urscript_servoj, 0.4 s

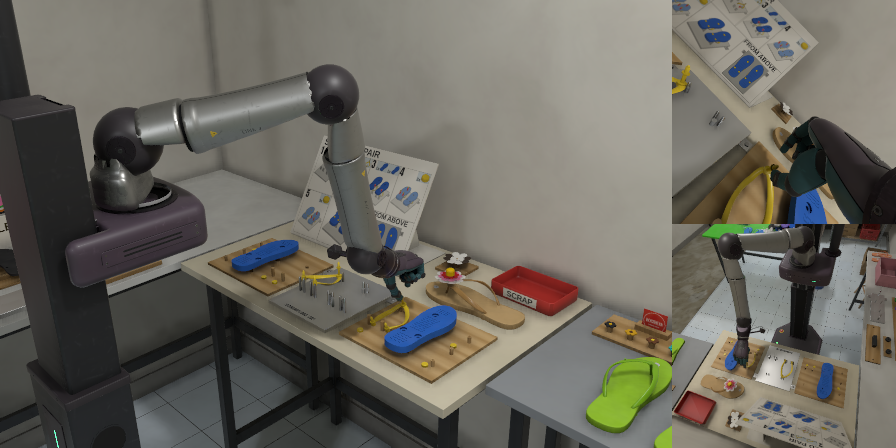R joints 42 79 13 91 -53 -39 -2, 584 -161 58, 33 4 -94, 91 25 33, 16, tips 15 25 125, 15 69 125, 6 44 74, -10 40 66, -21 39 59. Torso joints 879. Base. Camera -463 -1082 800, 63 68 -38, 73 -69 -3
servoj([0.7301, 1.3752, 0.2307, 1.5833, -0.9323, -0.6871, -0.0427])
rq_move(211)
set_thumb([0.015, 0.025, 0.125])
set_index([0.015, 0.069, 0.125])
set_middle([0.006, 0.044, 0.074])
set_ring([-0.010, 0.040, 0.066])
set_little([-0.021, 0.039, 0.059])
set_torso([0.879])
set_base([0.000, 0.000, 0.0000])

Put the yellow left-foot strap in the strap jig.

servoj([0.7162, 1.4731, 0.2176, 1.5036, -0.9148, -0.7082, -0.0639])
rq_move(212)
set_thumb([0.015, 0.024, 0.124])
set_base([0.000, 0.000, -0.0001])
